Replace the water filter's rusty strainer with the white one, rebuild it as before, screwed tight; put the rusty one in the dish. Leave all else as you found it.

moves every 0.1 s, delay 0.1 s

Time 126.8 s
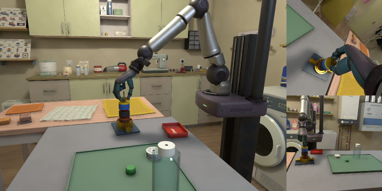C513 R476553466501600501407501463022t515528624i524564625m506565625r490541557l478541551e567446497

R500496501498459500500r500502499
R500495502498464500500
R500495501498476500500
hold
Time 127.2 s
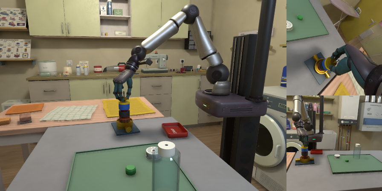C513 R476553466500600501432501427022t515528624i524564625m506565625r490543556l478542551e561451513

R500496501
hold
hold
R501499501
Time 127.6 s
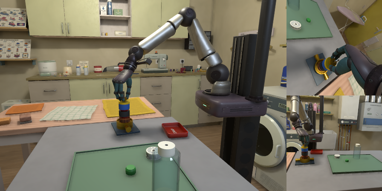C513 R476553466500600500440500420022t516528624i524564625m507565625r490543556l478542551e559453517

hold
hold
hold
R501499501
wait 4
R500497501500501500500t500511497i499495498m500495498
R500496501500504500500t500501500i500499500m500499500
R500496501500515500500t500498500i500502500m500502500
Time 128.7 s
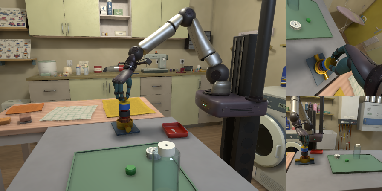C513 R476553466501600500440500420023t516528624i524565625m507566626r490543556l478542551e559453517

R500497501500526500500t500496500i500504500m500504500
R501498500500535500500t500494500i500507500m500507500r500499502l500499501
R502500500500539500500t499495500i499507500m500505500r500498504l500499504
R501499500500540501500t499498500i499504500r500496505l501498506e520486447
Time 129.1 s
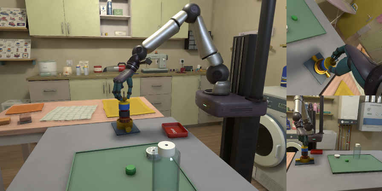C513 R476553466501600500420501441033t516522624i524570626m507571626r490543557l478541551e563450510

R501499500500538501500r500498506e518490447
R501498500500536501500i500499500r500500504l500500502e516494448
R501498500500535501500r500500504l500500502e514497450
R501498500500535501500r500500502l501499502e512500452
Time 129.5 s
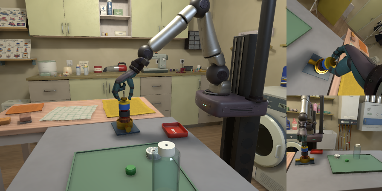C513 R476553466501600499402501479036t515521624i524572625m507572626r490540563l478540556e568446493

R500498501501538500500r500500502l501499503
R500499501501540500500r500500502e508507451
R500498501501544501500
R500499501501550501500
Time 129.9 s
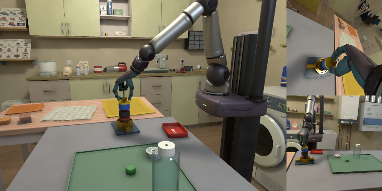C513 R476553466501600499402502521036t515521624i524572626m507572626r490540566l479539559e572446478

R500499501501557501500
R500499501501561500500
R501500501501563500500
R502501501501563500500
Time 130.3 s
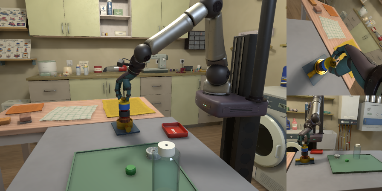C513 R475553466500600499433501574036t515521624i524572626m507572626r490540566l479539560e571452462

R502501500500561500500
R502501499500555499500
R502502499500545499500
R502502500500528499500
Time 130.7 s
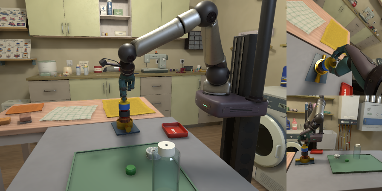C513 R475553466499600500493500600036t515521624i524572626m507572626r490540566l479539560e562463450

R502501501499514499500
hold
hold
hold
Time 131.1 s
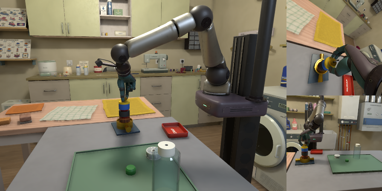C513 R476553466500600500511500599036t515521624i524572626m507572626r490540566l479539560e557467448

R501500500500499500500t500502500i500497500m500497500
R501500501500498500500t500505500i500495500m500494500
R501500501500497500500i500494500
R502499501500494500500t500504500i500494500m500494500
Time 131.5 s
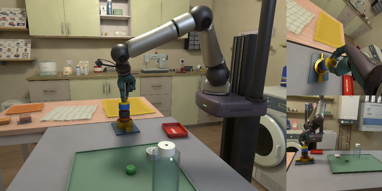C513 R476553466500600500510500599029t515524624i524568626m507568626r490540566l479539560e557467448

R502499501500484500500t500504500i500494500m500494500
R501499501500472500500t500500499i500499500m500498499
R501499501500458500500t500508498i499496499m499496498r500500499l500500499
R501499500500447500500t501516496i499493498m499493497r500500497l500500497
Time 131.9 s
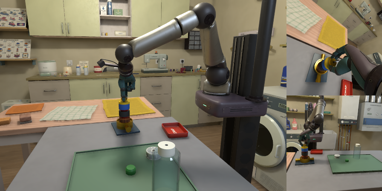C513 R476553466500600500490500600025t515525624i524565626m507565626r490540566l479539560e560464449

R501499501500441500500t501520494i499491497m499491496l501500497
R502499501500438501500i499491497r500500497
R502498501500438501500t501520494i498490497m500490496r500500497l501501497
R502498501500439501500
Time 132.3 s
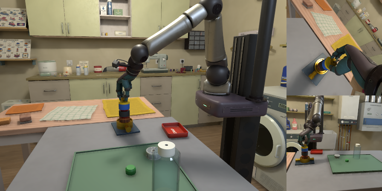C513 R476553466501600500432501573022t516528624i524564625m506565625r490540563l479539557e569455457

R502498501500444501500t500519494r500500497
R502498501499451501500r500500497l500500498
R502498501499456501500
R501497501500460501500r500501497l500500498
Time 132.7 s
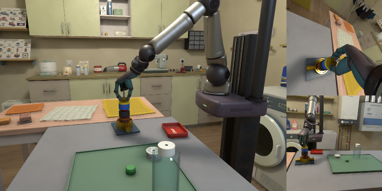C513 R476553466501600500402501520021t516528624i523564626m506565625r490540559l479540554e572447473

R501497502500462501500e490496551
R501497502500464500500
R501497502499464500500t500518495m500489496r499501499l500501499e487503551
R501497502499463500500e485506552
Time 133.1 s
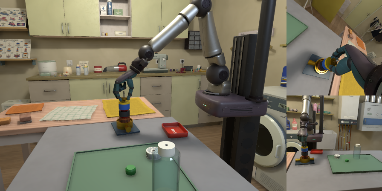C513 R476553466501600501402501478021t515528624i523564626m506565625r490541557l479540552e569446489

R500497502499461500500
R500496501498459501500r500501499l500501499
R500496501498459501500e479518551
R500495502498464501500
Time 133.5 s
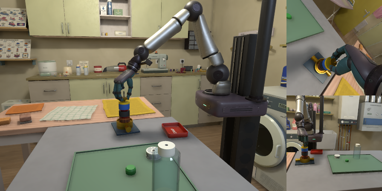C513 R476553466501600502421502439022t514528624i523564626m506565626r490542556l478541551e564448506

R500496502498476500500
hold
R501498501499495500500
R501499501
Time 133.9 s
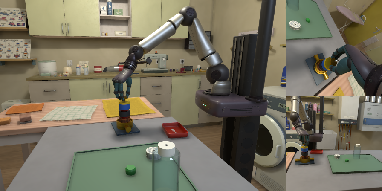C513 R476552466500600500440500420022t515528624i523564625m506565626r490542556l478542551e559453516

hold
hold
R501494501
R501487501
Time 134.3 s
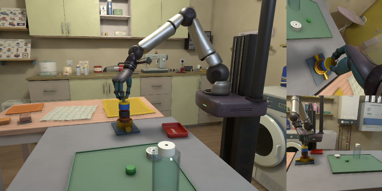C513 R476552466500600500441500419022t514528624i523564625m506565626r490542556l478542551e559453517

R501478501
R501471500
R501466500
R501464498
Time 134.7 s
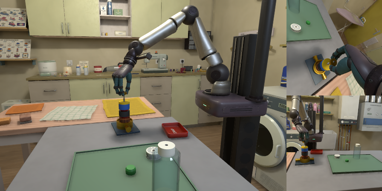C513 R476545466500600500441500419022t514528624i523564625m506565625r490542556l478542551e562451515

R502465487
R502469473
R504486458
R505505447
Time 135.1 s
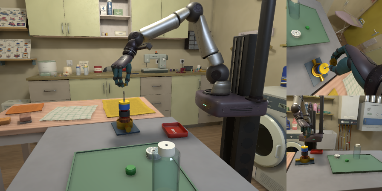C513 R476535461500600500441500419022t514528624i523564625m506565625r490542556l478542551e567448512

R505522443
R505531442
R505536444
R506539445
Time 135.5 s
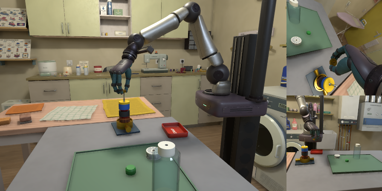C513 R477541442501600500441500419022t514528624i523564625m506565625r490542556l478542551e561449506

R505541447
R505543449
R505544450
R505545451500499500500
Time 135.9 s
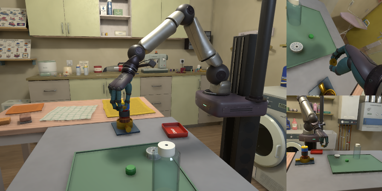C513 R479555425501600500441500419022t514528624i523564625m506565625r490542556l478542551e551454496

R505546452
R505546453
R505545457
R504542462
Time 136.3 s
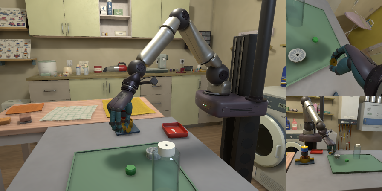C513 R480571409501600500441501419022t514528624i523564625m506565625r490542556l478542551e542462484

R503537472
R503530480
R502522489499500501500
R502515495
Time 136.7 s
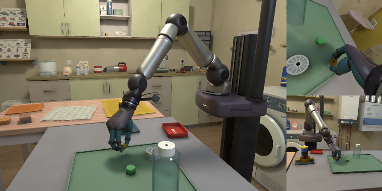C513 R481583399501600500442501419022t514528624i523564625m506565625r490542556l478542551e537469473

R501510499
R501508500
hold
Rt502519494r500501500
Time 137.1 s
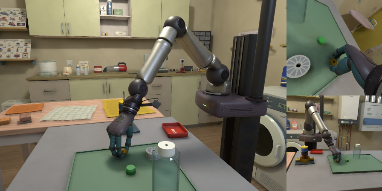C513 R481587398500600500442500419022t514528624i523564625m506565625r490542556l478542551e535472471

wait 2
Rt501510498i499495499m500495499
Rt499500500i500499500m500499500r500499500
Rt500498500i500502500m500502500
Rt500496500i500504500m500504500
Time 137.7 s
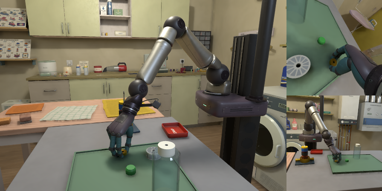C513 R481587398500600500442500419023t514526624i524564626m506565626r490542556l478542551e535473471

Rt500491500i500513500m500511500r500499502l500499501
Rt501476499i500527499m500525499l500499503
Rt501473499i500530498m500528498r500499506l501497504
Rt501476498i499525497m500524498r500499504l501499506
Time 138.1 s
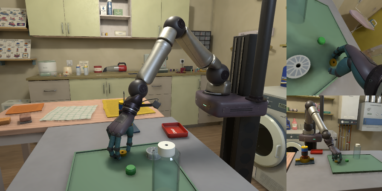C513 R481587398500600500442500419055t515512624i524582626m506582625r490541558l478540552e535473471

Rt500495500i500506499m499514498l501499503
Rt500505501i500494501m500500501r500500502l500500502
Rt500508501i501491502m500492502r500500502l500500502
Rm500490502
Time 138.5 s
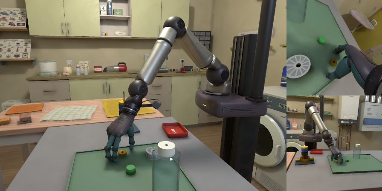C513 R481587398500600500442500419079t515501624i523593624m506598624r490540562l479539557e535473471

Ri500496501m500498501r500500503l500500503
Rt500510500i500494500m500495500r500500501l501500500
R501500502t501518500i499491500m500492500r500501498l501501498
Rt500499500i500501500m500496500r500500501l500500501
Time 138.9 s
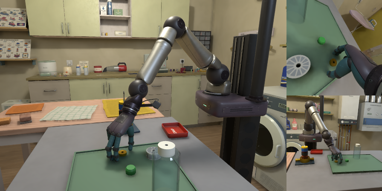C513 R481587398500600499442500419065t515509624i524586625m506591625r490540565l479539559e535473471

R501498501t500493500
R500495501t499488500l500500502
R500489501m500502500
R501482501t500499500
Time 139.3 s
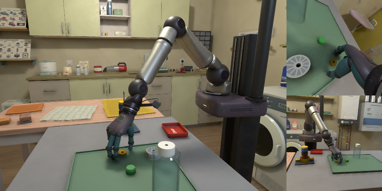C513 R481586398500600500442500419069t515504625i524588626m506588625r490540566l478539560e535472471

R500471505499502499500
R500458512496507496500
R498449522494512493500
R497445532492514491500t500501500
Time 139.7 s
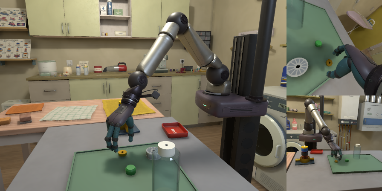C513 R481577400502600498438500421069t515504625i524588626m506589625r490540566l479539560e538468473

R497447541492515491500
R496451549491516491500
R497455554491516491500
R496459557490516491500
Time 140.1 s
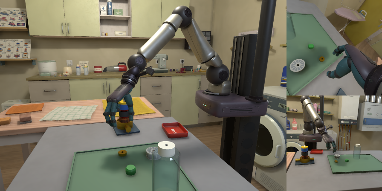C513 R479560413511599487425499433069t515505625i524588626m506589625r490540566l479539560e546459486

R496462559490516492500
R496465561489516493500
R497468563489516493500e530487535
R497471565488516493500e530488532
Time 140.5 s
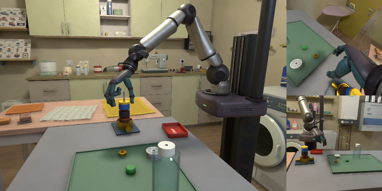C513 R478547432516595473414500448069t515505625i524588626m506589625r490540566l479539560e554453500

R497474565488516494500e529490529
R497477565488516495500
R498483561489514496500
R498489555491513496500
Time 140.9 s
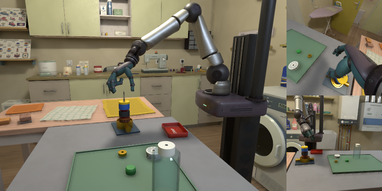C513 R477539452515589458406500465069t515505625i524588626m506589625r490540566l479539560e564449510

R499496543493510497500
R499502531494507498500
R500505519496505499500
hold
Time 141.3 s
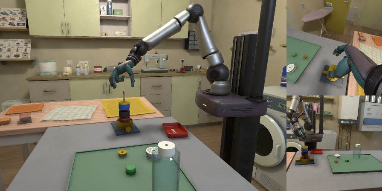C513 R476537465513585449403500475069t515505625i524588626m506589625r490540566l479539560e568449516

hold
hold
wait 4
R501499499
hold
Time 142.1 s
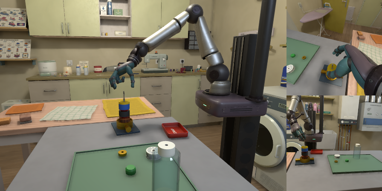C513 R476538467512584448403500477069t515505625i524588626m506589625r490540566l479539560e569449518

hold
hold
hold
R501507501
R501516501
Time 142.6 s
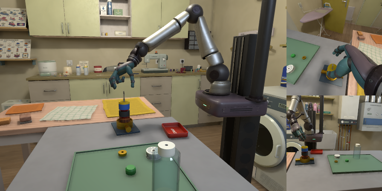C513 R476538466512584448403500477069t515505625i524588626m506589625r490540566l479539560e568449518

R501529501
R501539501
R501545500
R501548500
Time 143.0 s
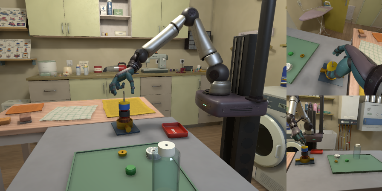C513 R476548467513584447403500477069t515505625i524588626m506589625r490540566l479539560e564452522

R501547500
R501543501
R502535500
R502527500
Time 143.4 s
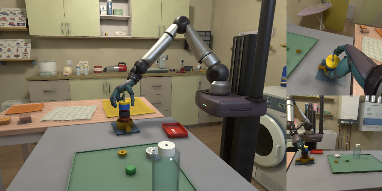C513 R475563467513584447403500477069t515505625i524588626m506589625r490540566l479539560e555461531

R501520500
R501515501
R501509501
R501504500
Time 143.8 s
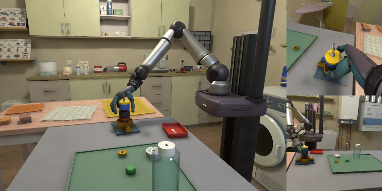C513 R476570467513584448403500477069t515505625i524588626m506589625r490540566l479539560e551467536

hold
hold
Rt500504500i500496500m500495500
hold
Rt500504500i500496500m500495500
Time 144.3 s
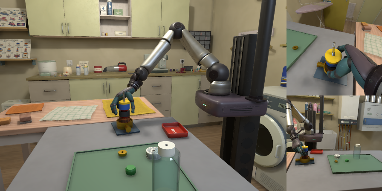C513 R476571467512584448403500477067t515505625i524587626m506588625r490540566l479539560e550469537

Rt500504500i500496500m500495500
Rt500504500i500496500m500495500
Rt500504500i500495500m500495500
Rt500504500i500495500m500495500
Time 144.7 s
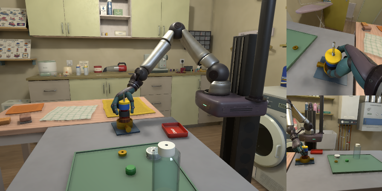C513 R476571466512584448403500477056t515511625i524582626m506581625r490540566l479539560e550468537

Rt500504500i500495500m500495500
Rt500504500i500495500m500495500
Rt500504500i500494500m500501500
Rt500505499i500497499m500498499
